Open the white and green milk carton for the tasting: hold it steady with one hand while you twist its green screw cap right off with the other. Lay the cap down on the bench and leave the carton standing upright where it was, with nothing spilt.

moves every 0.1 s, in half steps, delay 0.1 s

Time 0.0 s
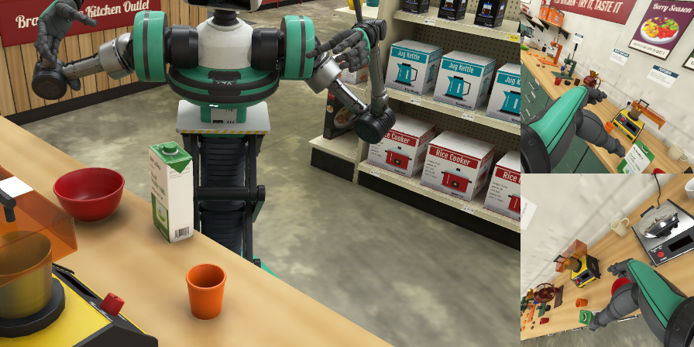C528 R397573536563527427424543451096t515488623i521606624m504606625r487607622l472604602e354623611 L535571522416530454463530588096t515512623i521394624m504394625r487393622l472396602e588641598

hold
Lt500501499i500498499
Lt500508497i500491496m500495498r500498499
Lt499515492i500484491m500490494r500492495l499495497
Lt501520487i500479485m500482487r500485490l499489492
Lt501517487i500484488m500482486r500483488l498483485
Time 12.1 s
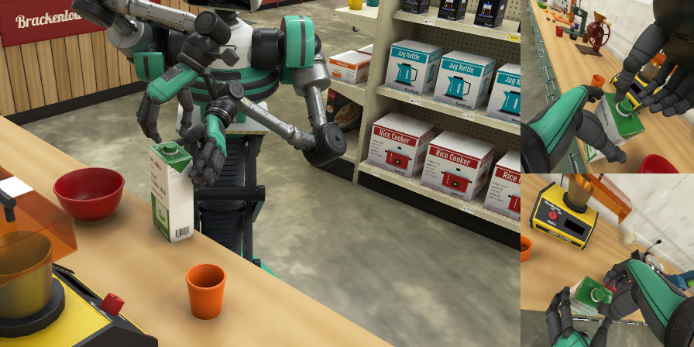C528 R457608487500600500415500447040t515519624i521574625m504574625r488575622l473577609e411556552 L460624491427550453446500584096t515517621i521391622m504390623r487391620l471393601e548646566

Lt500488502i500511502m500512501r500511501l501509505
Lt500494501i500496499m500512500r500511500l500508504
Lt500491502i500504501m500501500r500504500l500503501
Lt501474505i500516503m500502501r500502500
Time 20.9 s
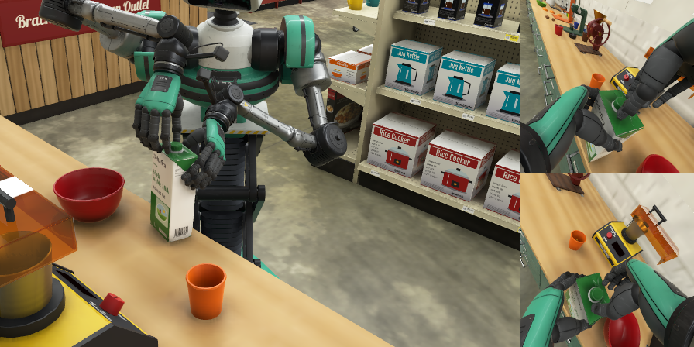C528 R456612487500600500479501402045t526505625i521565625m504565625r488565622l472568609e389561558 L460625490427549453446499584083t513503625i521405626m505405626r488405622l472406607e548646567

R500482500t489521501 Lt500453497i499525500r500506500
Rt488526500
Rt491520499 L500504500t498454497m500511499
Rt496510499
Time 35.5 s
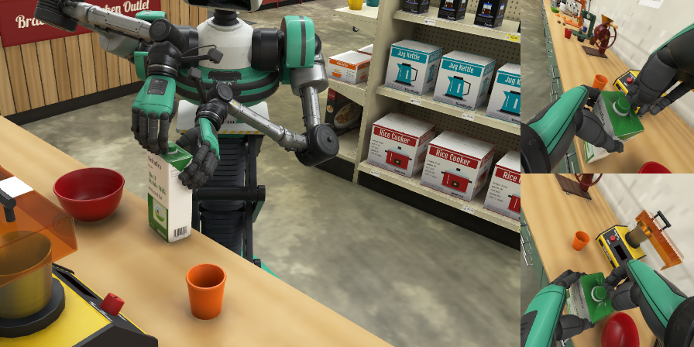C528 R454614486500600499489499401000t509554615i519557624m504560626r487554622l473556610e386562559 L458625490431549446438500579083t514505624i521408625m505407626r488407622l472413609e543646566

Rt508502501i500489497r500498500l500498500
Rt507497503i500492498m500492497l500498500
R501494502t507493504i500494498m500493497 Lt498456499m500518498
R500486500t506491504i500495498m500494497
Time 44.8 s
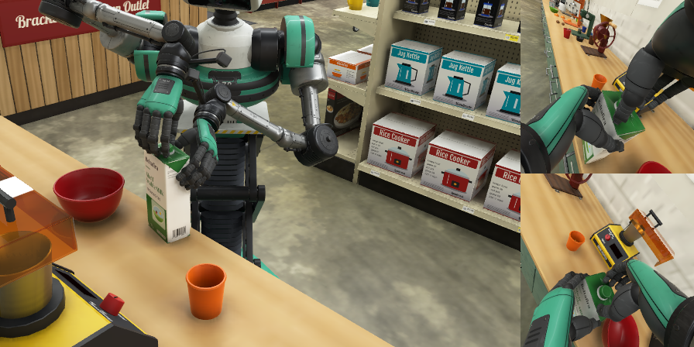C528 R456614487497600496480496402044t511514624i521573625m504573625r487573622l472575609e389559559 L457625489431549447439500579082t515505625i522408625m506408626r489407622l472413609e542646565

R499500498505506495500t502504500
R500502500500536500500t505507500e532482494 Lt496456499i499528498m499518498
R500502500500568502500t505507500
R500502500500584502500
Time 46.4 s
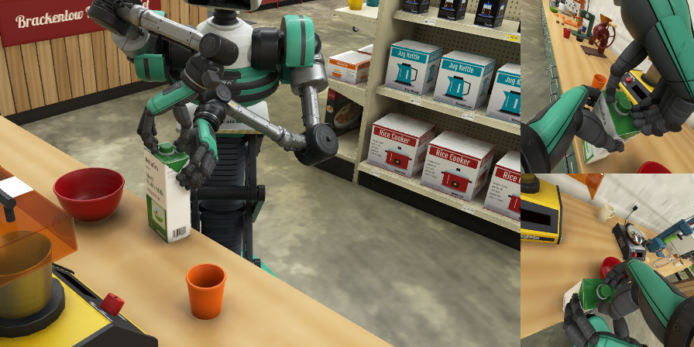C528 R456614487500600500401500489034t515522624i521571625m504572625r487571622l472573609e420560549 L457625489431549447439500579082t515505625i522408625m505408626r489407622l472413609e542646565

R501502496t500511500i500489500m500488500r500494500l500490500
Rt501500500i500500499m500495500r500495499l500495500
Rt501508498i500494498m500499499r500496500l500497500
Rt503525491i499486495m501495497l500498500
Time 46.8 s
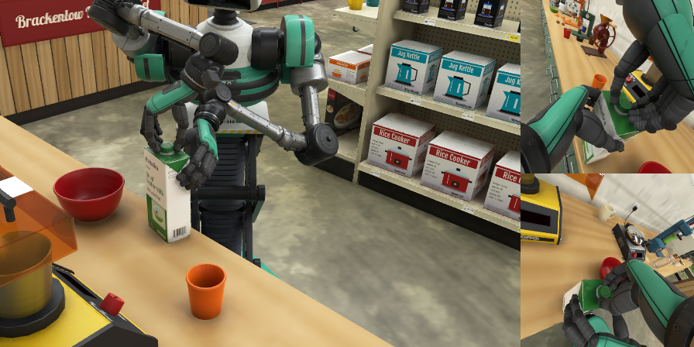C528 R455614487500600500401500490022t515527625i521566626m504563626r487561622l472562609e420560549 L458625489431549447439500579082t515505625i522408625m505408626r489407622l472413609e542646565

R506504499t505538482i499478492m501491496
R511502498t506541479i499475490m501488495
R516502500i499473490m500487495l500499500
R518502500t506538481i497472489
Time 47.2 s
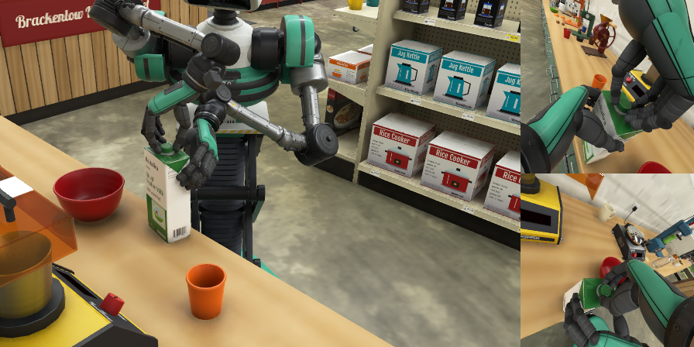C528 R456614487499600500401499490017t515533623i524566626m504564625r487558622l472560609e421560549 L458625489431549447439500579082t516505625i522408625m505407626r489407622l472413609e542646565

R515504499500500498500t505536481m501485494
Rt505531484i488480491m502486495
Rt506526487i489485493
R504504499t506523489m503484495
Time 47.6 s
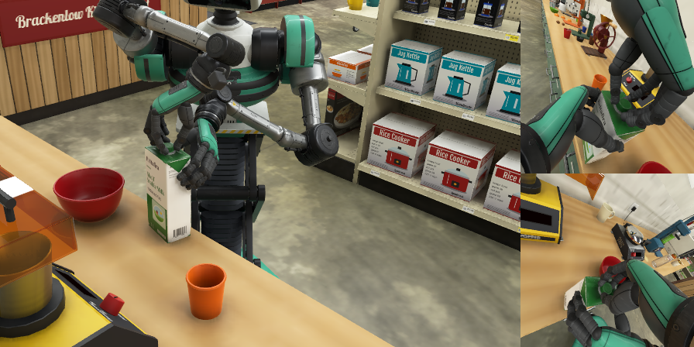C528 R458614487499600500401499490011t514538622i530559625m502568626r487558622l472559609e423560548 L458625490431549447439500579082t515505624i522408625m505408626r488407622l472413609e543646566

R503506503501494496500t507521491 Lt499456500
R501506504501466496500
R498506508500436498500t505521490i494481492
R498506510500420498500t504524489i494479491m503479493r500498500l500498500
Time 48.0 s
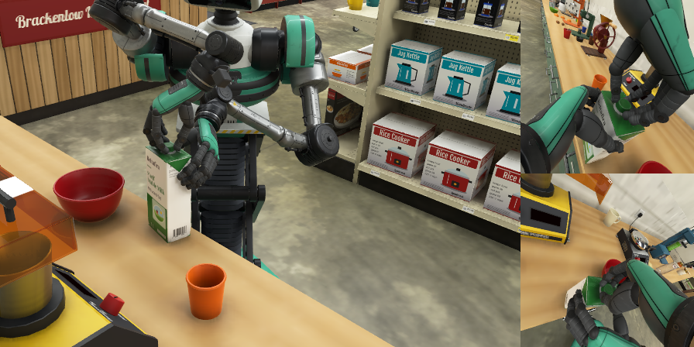C528 R458613487499600500403499475013t517538622i525561625m502570626r487558622l472559609e421559549 L458625490431549447439500579083t514506624i522409625m505408625r488407622l472413609e543646566

R497506512502416499500
R497506512502416499500t500525489m503476491e417490527 Lt501455500i498526499r500507500
R497506512502420499500t497524489i499478491e419498528
R500506510503448497500t493523489i499479492m503480491e446502518
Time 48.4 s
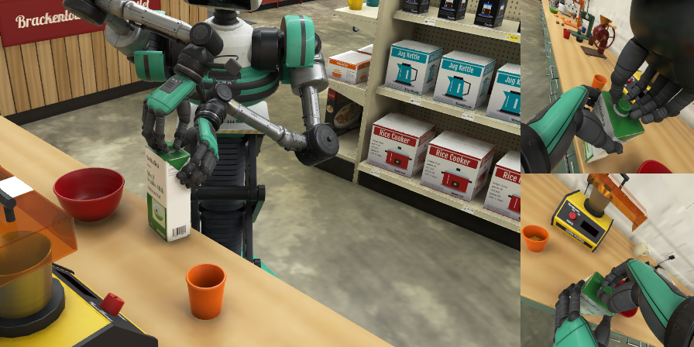C528 R457613488499600499434498425010t525539622i520562625m503565626r487556622l472558609e405556554 L458625490431549447439501579083t512507624i521409626m505409625r488408622l472413609e543646566

Rt494524488i499481493m502487496 Lt503455500
R502506507502494499500t493522489m501488496
Rt493520490i500482493
R502508507t493519492 Lt504455500
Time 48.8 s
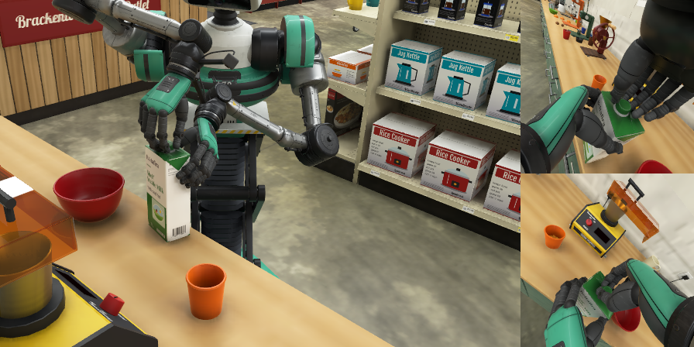C528 R457613489500600499446499416008t527541621i521563626m504565626r487556622l472557609e399556556 L458625490431549446439501579083t512507624i521409626m505409625r488408622l472413609e543646566

R501508504502500499500t495517492i498482494m501488496
R498508501t495511496i498486496m501490497r500502500l500502500
R495508497t493499500i499494498m500494498r500505500l500505500 Lt505455500r499507500
R493508494t491490503i500499499m500497499r500507500l500507500
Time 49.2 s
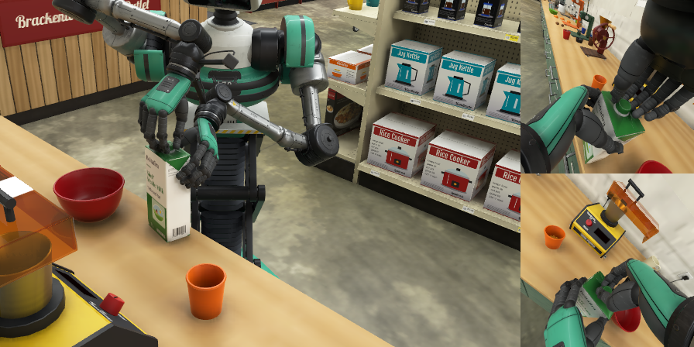C528 R457613488500600499446499416008t527541622i521563626m504565626r487557622l472559609e399556556 L458625490431549446439501579083t514507624i521409626m505409625r488408622l472413609e543646566

R492506492t490489503i499500499l500506500
Rt489491503
Rt487496501
Rt489499500i500498500m501497500
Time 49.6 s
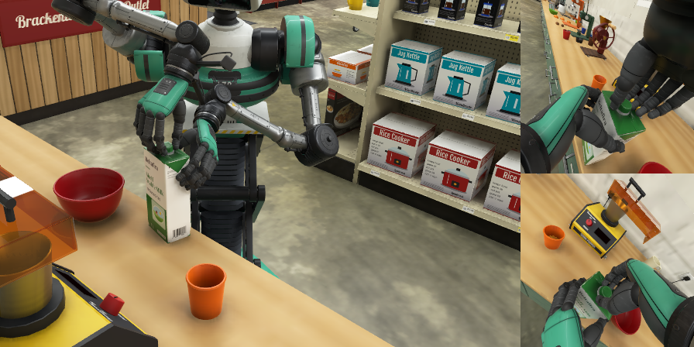C528 R456614487500600500446500416020t520529625i521564625m504564625r487563622l472565609e398557556 L458625489431549446439501579082t516506624i521409626m505409625r488408622l472413609e543646565

Rt492501499
Rt496499499i500501500m501500500r500503500l500503500
Rt500493499i499507500m500506500r500509500l500508500
Rt502492498i499509499m500508499l500508500
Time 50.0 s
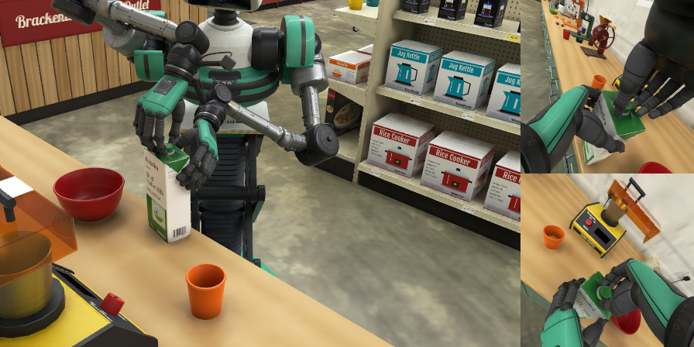C528 R456614487500600500446500416022t509527625i521564626m504564626r487564622l472566609e398557556 L458625489431549446439501579082t516506624i521409626m505409625r488408622l472413609e543646565

Rt505496500i499509500m500509500
Rt505500501i500507500m500505500
Rt504501501m500501500
R499500498500504500500t502501500i500502500m500499500
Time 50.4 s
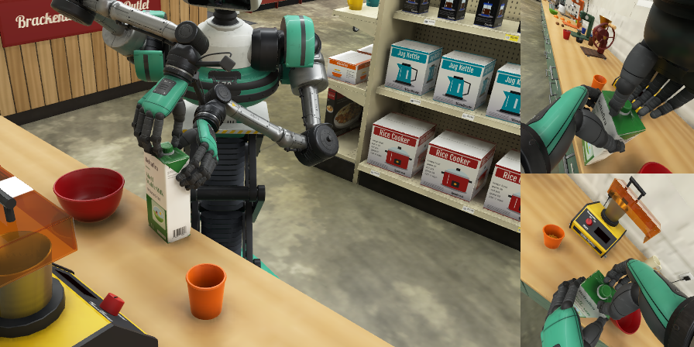C528 R456614487500600500446500416038t513521624i520574625m504573625r487572622l472574609e398557556 L458625489431549446439501579082t517506624i521409626m505409625r488408622l472413609e543646565

R498500500500530500500i501500500
R498500501500558500500i500497500
R499500504500580500500 Lt500455500i499527498r500507500
R501500504500590500500i500497500
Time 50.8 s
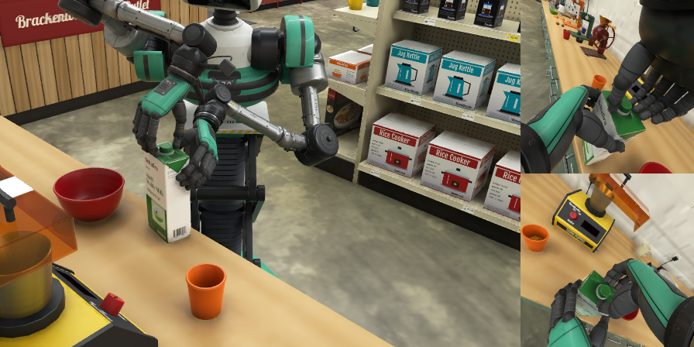C528 R455614487500600500425500434036t515522624i521574625m504572625r487572622l472574609e403556554 L457625489431549446439501579082t517506624i521409626m505409625r488408622l472413609e543646565

R501500504502586500500
R501500502501572502500m499499500
R501500502500544502500
hold
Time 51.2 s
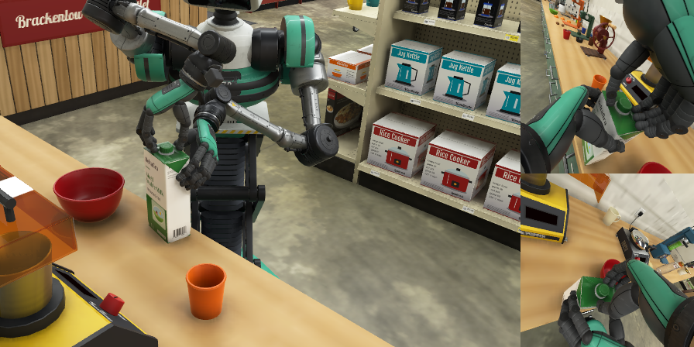C528 R455614488500600500401500485035t515522624i521572625m504572625r487572622l472574609e417559549 L458625489431549446439501579083t516506624i521409626m505409625r488408622l472413609e542646565

hold
hold
R501500496
R502500492t500502500i500498500m500498500r500496499l500497500 Lt499455500r501507500
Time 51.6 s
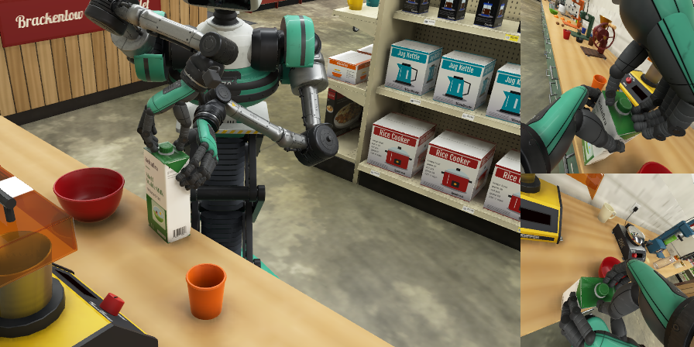C528 R455614489500600500401500488035t515522624i521572625m504572625r487572622l472574609e419559549 L457625489431549446439501579083t516506624i521409626m505409625r488408622l472413609e542646565

Rt500505500i500493500m500495500r500494499l500495500
Ri500496500r500494500l500495500
Rt500504500i500496500m500495500r500495500l500495500
R502502500t500504500i500501500m500495500l500496500
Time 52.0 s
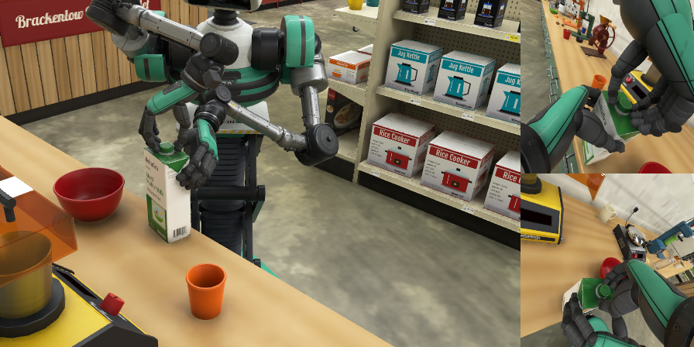C528 R456614488500600500401500488027t515526624i521568625m504568625r487567621l472570609e419560549 L458625489431549446439501579083t516506624i521409626m505409625r489408622l472413609e542646565

Rt500504500
Rt500506498i500496499m501499499r500497500l501497500
Rt502520493i499487497m501496498
Rt504531486i499481494m501493497
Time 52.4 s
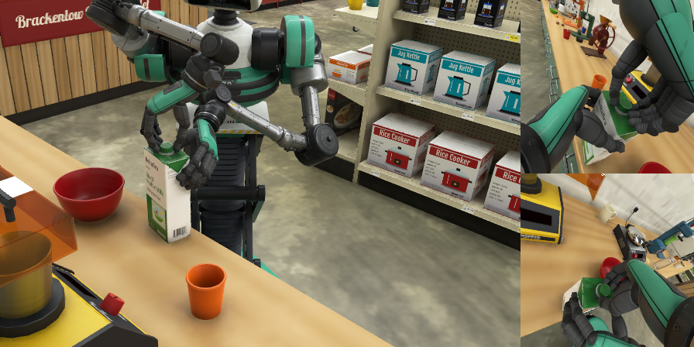C528 R456614488500600500401500488021t515530624i521568625m504564625r487563621l472565609e419560549 L458625489431549446439501579083t516506624i521409626m505409625r489408622l472413609e542646565

Rt504531486i499480493m500492497l500499500
Rt504529487i499479493m500492497r500499500l500498500
Rt503528488
Rt503526489i500480494m500493498
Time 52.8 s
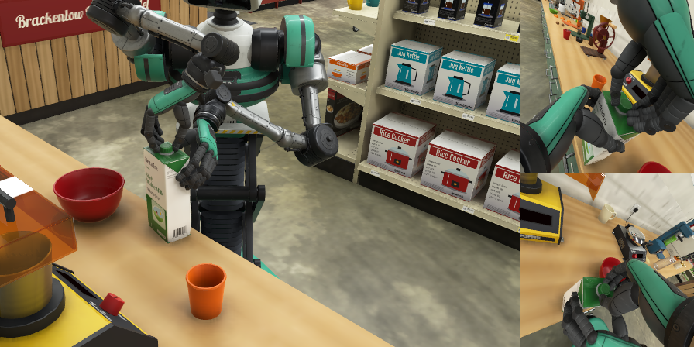C528 R456614488499600499401499488017t515533623i521568625m504563624r487561621l473563609e419560549 L457625489431549446439501579083t516506624i522409626m505409625r489408622l472413609e542646565

Rt504529487i500479493
R501502494500490498500t505535482i499475491m501491496
R502502490500478498500t505536482 Lt498455500
R503502488500470498500t505538481i499472490m501489496r500498500l500498500
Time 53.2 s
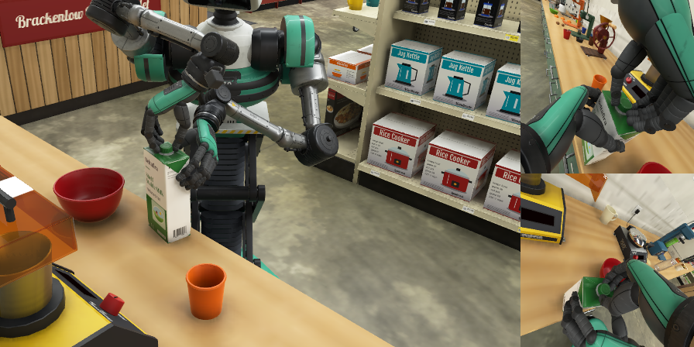C528 R456614487499600500401499483017t515533623i520568625m504562624r487560621l473562609e419560549 L458625489431549446439501579082t517506625i522408626m505408626r489408622l472413609e542646565

R503502488500466498500e484488508
R503504488500458498500
R503504488500448498500
R503504488500446498500
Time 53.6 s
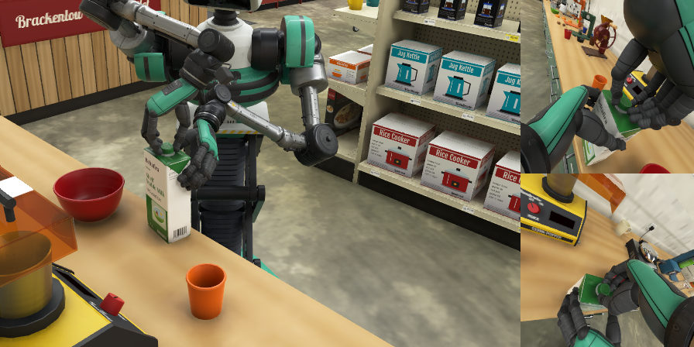C528 R456614487499600500409499458016t519533624i522567626m503560624r487559621l473560609e415557551 L458625489432549446438500579082t520504625i521407625m505407625r488407622l472413609e542646565

R504506491500450498500 Lt493457498i500530498r500508501
R504506493500452498500t497538479m501494497
R506506493500454498500
R504506493500454498500 Lt490458498m501520498r501507500
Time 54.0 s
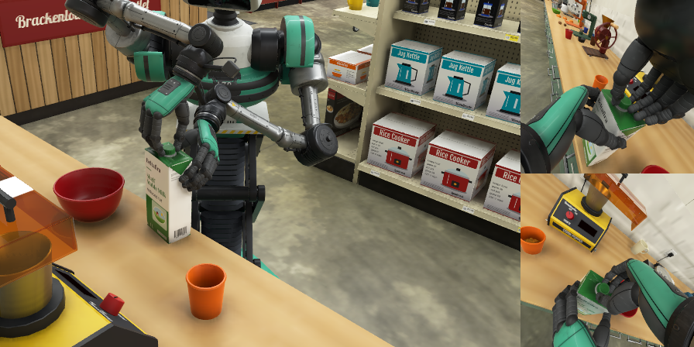C528 R457613486499600500429499430014t523533623i522568626m503557623r487558621l473560609e407556553 L458625488432549446437500578082t521502625i521405625m504406625r488407622l472413609e542646565

R506506493500454498500t494537481i498473490m501497499
R505506495500454498500
R507506498500458498500t491537480i499471488
R505506497501472496500 Lt489458498i500532499
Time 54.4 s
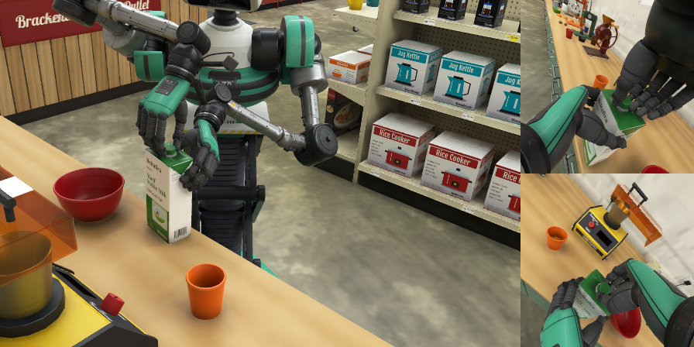C528 R457613486499600499449499414013t524534623i519568626m503557623r487558621l473560609e399557555 L458625488432549446437499578082t521502625i521405625m505406625r489406622l472413609e542646565

Rt489535481i503469488m502496498
Lt488457498
R507506496502496499500t486535481m501498499
Ri492475490m501497498
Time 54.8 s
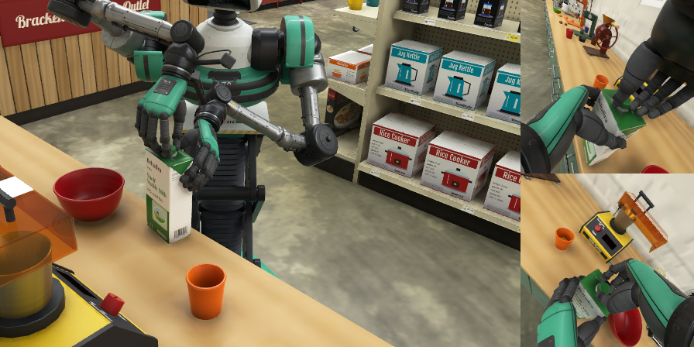C528 R457613486500600499459499409011t525535623i528566626m503556623r487558621l473560609e395558556 L459625488432549446437499578082t521502625i522405625m505406625r489406622l472413609e542646565

R505506495502492499500t486534482i489479492m502496498 Lt487457497
R505504495502464499500t487531483m503493497e475506508
R507504498502432499500
R508504502502412499500i495473490m504491496
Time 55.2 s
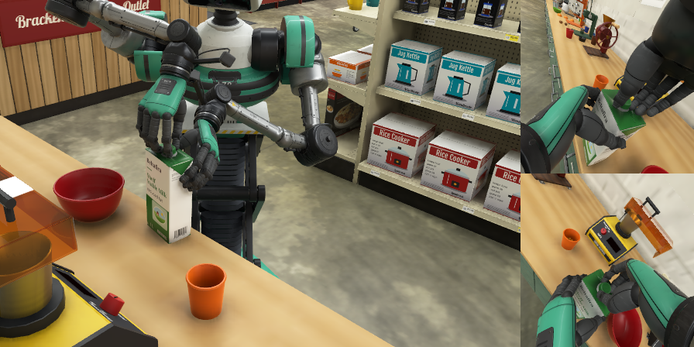C528 R457613486499600500467499406012t523537623i525569626m501559624r487558621l473560609e394558557 L458625488432549446437499578082t520502626i522405625m505406625r489406622l472413609e542646565

R507506504500404498500
R509506504500406498500t499529485i496467488m502497499 Lt498453497i499530499m500519498r499506500
R511504507502416499500t515522489i498472490m500497498r500497500l500497500
R507502506502448499500t516515493i500483493m500492497e483520502
